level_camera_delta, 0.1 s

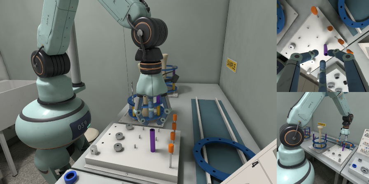R 30 237 418, 0 100 1, 0 1 -100, 29, tips 0 -22 147, 19 11 146, -19 11 147. Base. Camera 349, -2 33 94, 100 6 0

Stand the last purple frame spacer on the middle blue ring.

R499507487499503500499i500500500m500500500 B500500500
